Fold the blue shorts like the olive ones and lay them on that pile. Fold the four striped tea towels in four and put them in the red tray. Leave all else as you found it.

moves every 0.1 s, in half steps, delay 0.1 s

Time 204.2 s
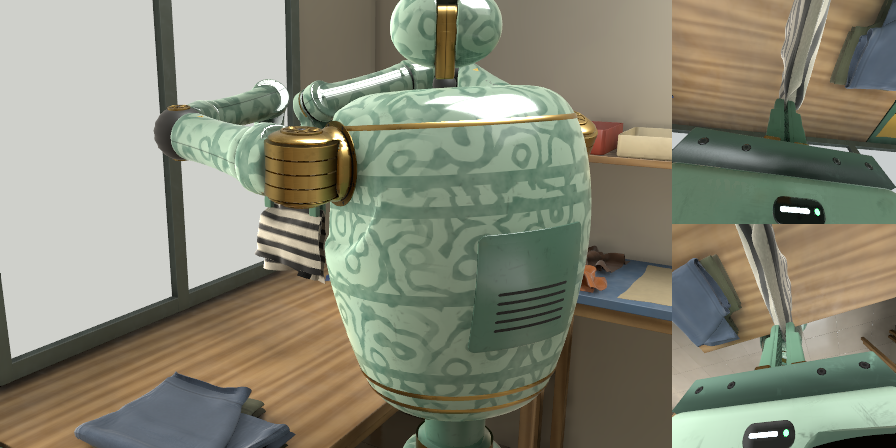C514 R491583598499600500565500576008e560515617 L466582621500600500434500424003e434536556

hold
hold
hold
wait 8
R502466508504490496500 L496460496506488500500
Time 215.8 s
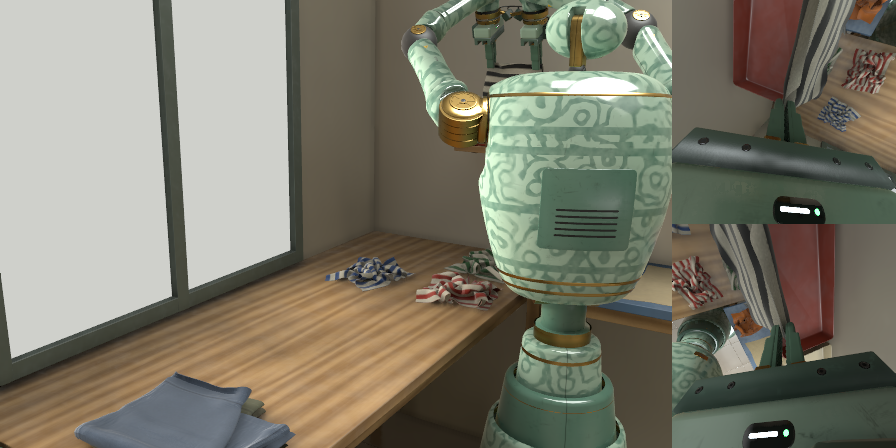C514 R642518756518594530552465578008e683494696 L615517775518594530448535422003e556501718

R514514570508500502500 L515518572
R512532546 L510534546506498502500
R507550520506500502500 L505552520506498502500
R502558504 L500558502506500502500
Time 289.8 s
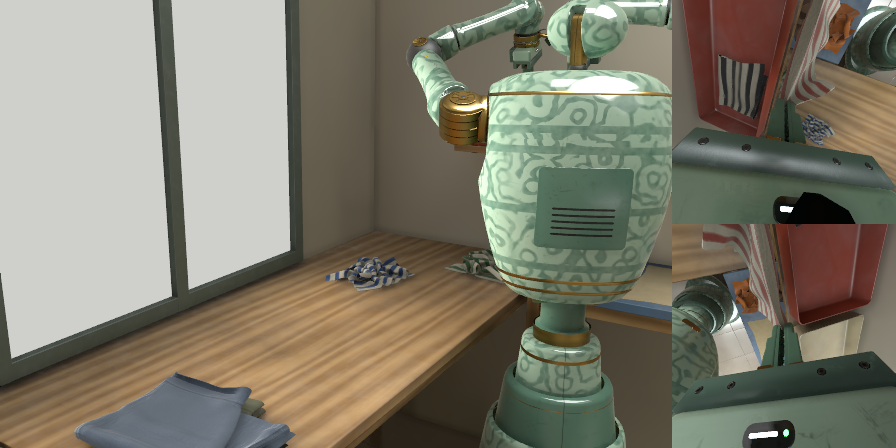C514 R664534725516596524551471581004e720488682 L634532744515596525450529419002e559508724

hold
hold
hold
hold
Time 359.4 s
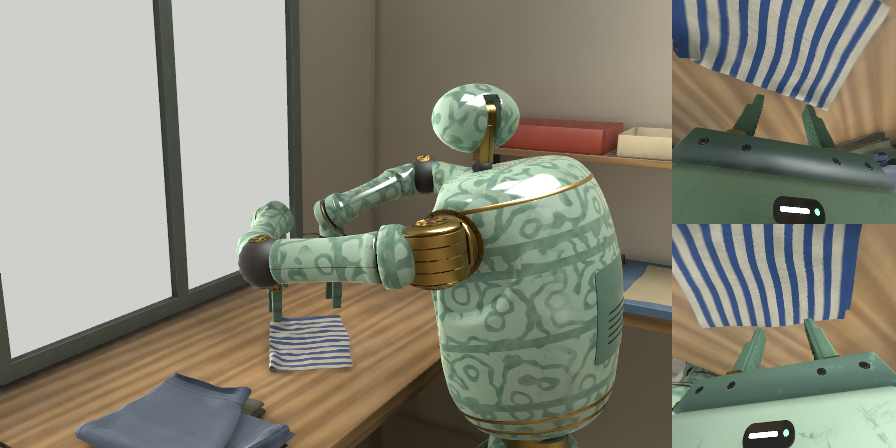C514 R499649647500600500480500598055e557579688 L466647629501600499518499402055e468594555

R511500458500518500500 L499500534500518502500
hold
hold
L502500500502500500500
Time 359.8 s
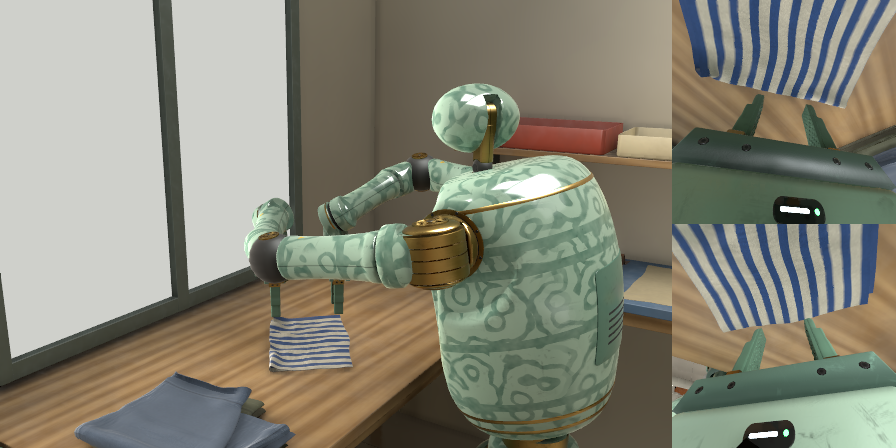C514 R501649639500600500491500600055e554577685 L466647635500600499507499400055e472594563

hold
hold
R496528502500500500503 L500528502500502500500
R490556506500500500506 L500556506500506500503
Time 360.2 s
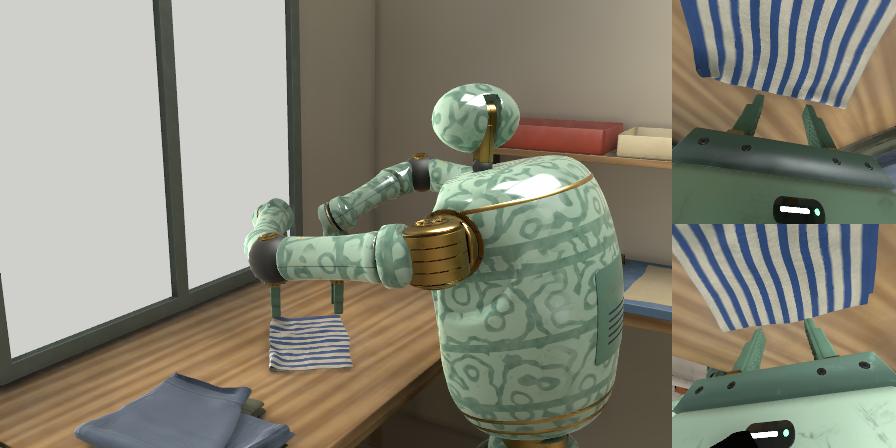C514 R501649639500600500491500600055e554577686 L466648635500600500507500400055e471595562

R488572510 L500572510500508500500
R490566510 L500566510500506502500
R496548504 L502548504500504502500
R498530500 L502530502
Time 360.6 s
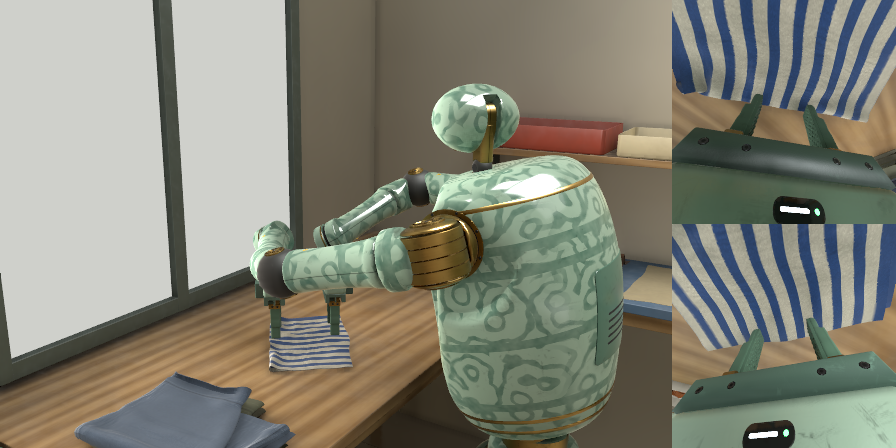C514 R499664641500600500491500600061e553587684 L466662637500600499502499400058e475602565

R500520500 L500520498
R502520498 L500520500
R500520498 L500520500
R500518500 L502520500
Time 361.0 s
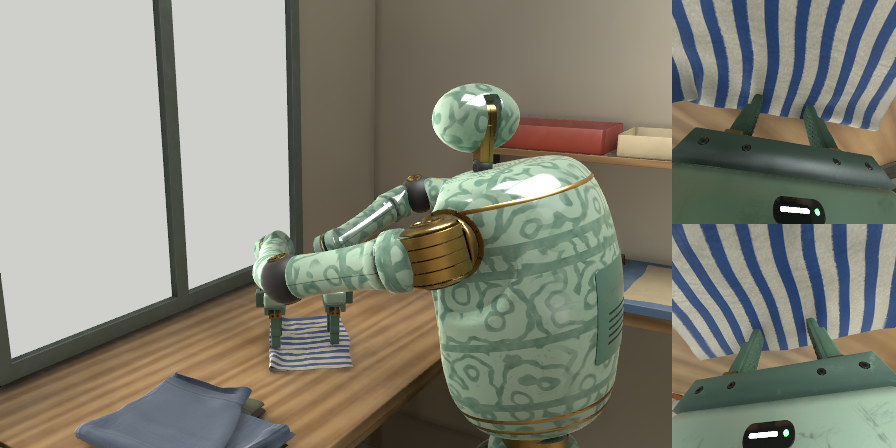C514 R499669641500600500491500600061e553590684 L465667637500600499502499400058e476605565

R502512500
L502508498
hold
hold
R502508502500500498492 L502508498500500498493
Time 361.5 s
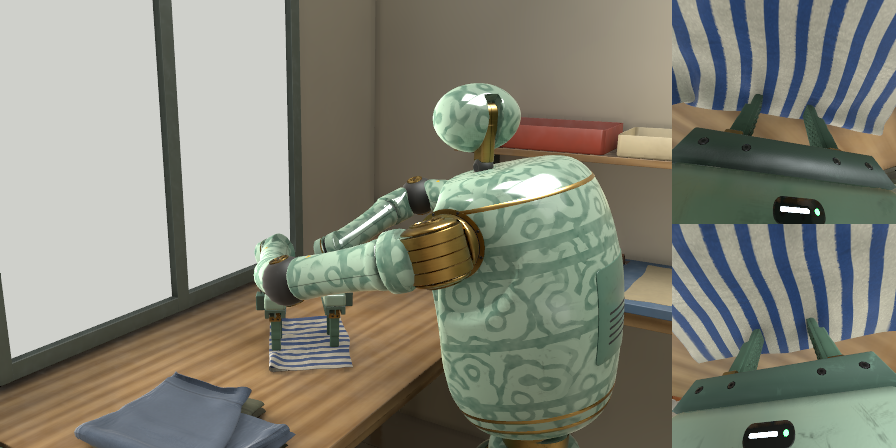C514 R498670641500600500491500600061e553592683 L465668637499600500502500400058e477607565

hold
hold
R502508500
R502508500500500500494 L500508500498500500494
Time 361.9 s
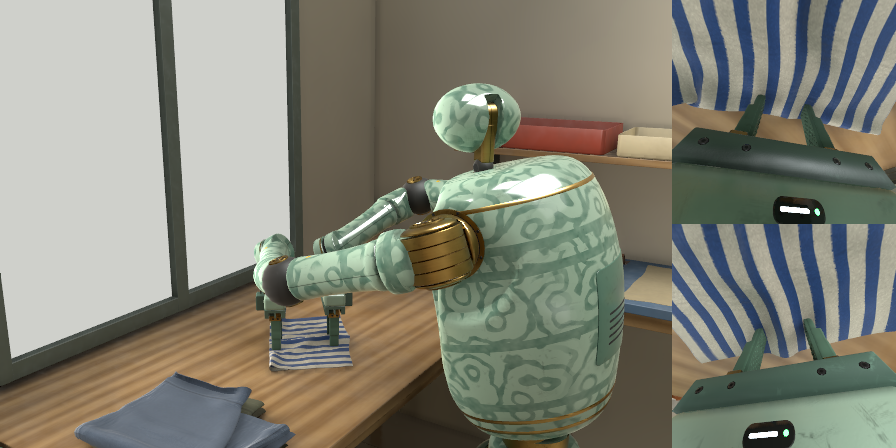C514 R498670641500600500491500600054e552592683 L465668637500600500502500400051e477607565

hold
hold
L500508498500500500500
R502508500500500500493 L500508498500500500494
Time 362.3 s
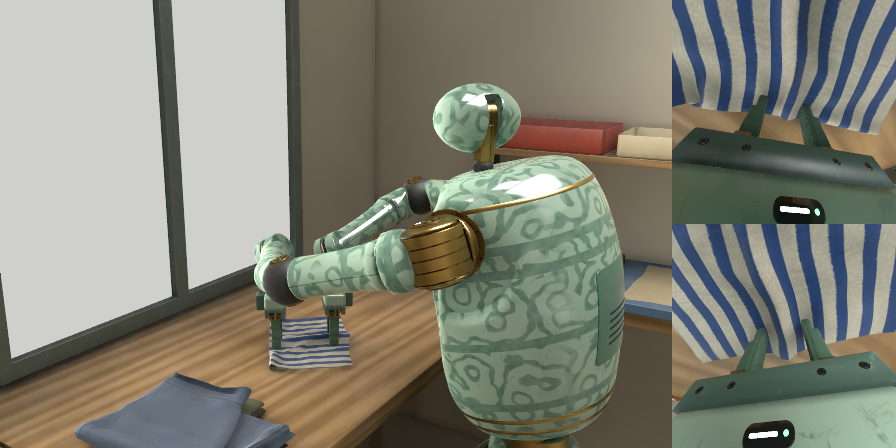C514 R498670641500600500491500600049e553592683 L465668637500600500502500400045e477607566

hold
hold
hold
R502508502500500498493 L500508498500500500493
hold
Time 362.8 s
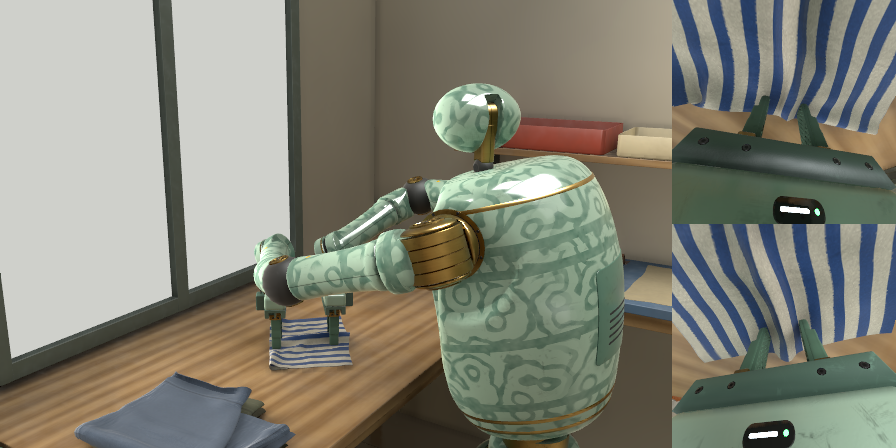C514 R498670641499600500491500600042e553592684 L465668637500600500502500400040e477607565

hold
hold
R500508502500500500493 L500508498498500500494
hold
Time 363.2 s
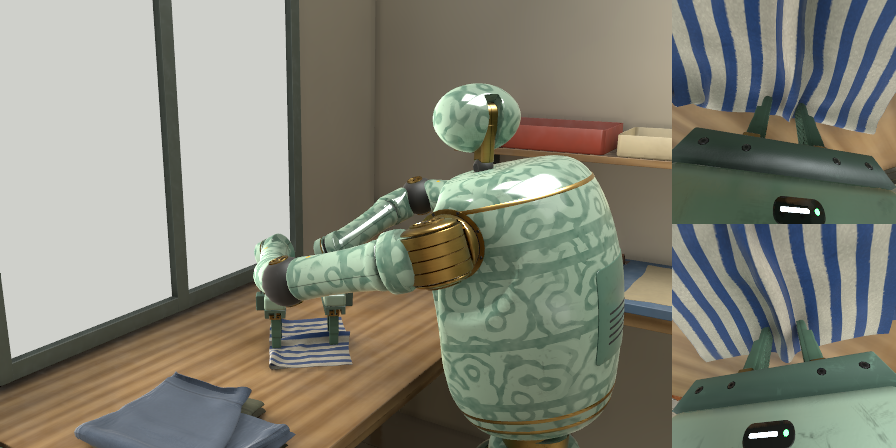C514 R498670641500600500491500600029e553592684 L465668637500600500502500400028e477607565

hold
hold
R502508500502500498493 L500508500500500500494
hold
hold
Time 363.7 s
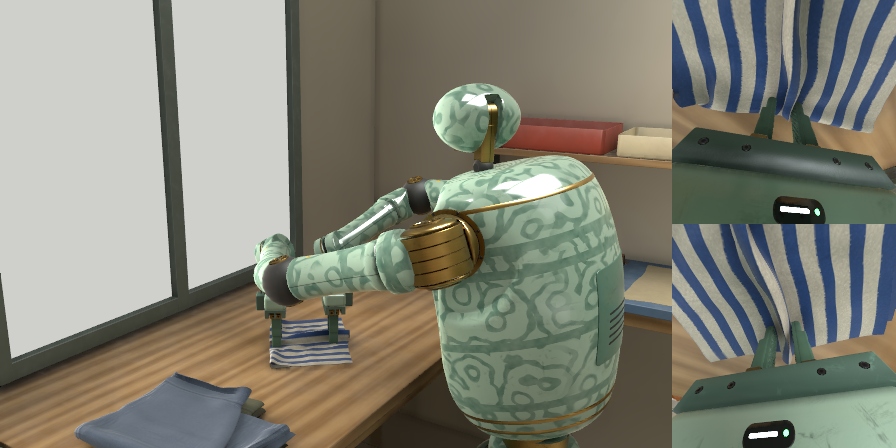C514 R498670641500600500491500600023e552592683 L465668637500600500501500400022e477607565

hold
R502508502500500500494 L500508498498500498493
hold
L500508498500500500500
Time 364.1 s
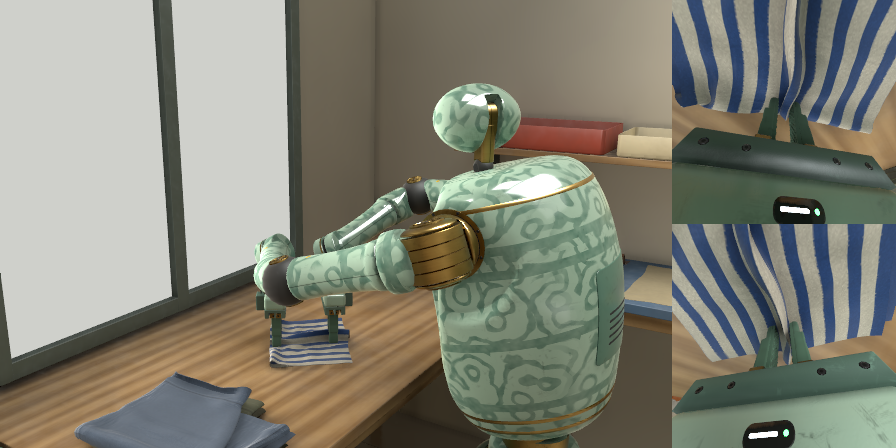C514 R498670641500600500491500600017e552592683 L465668637500600500501500400017e477607566

hold
hold
hold
R502508502500500500492 L500508498498498500492
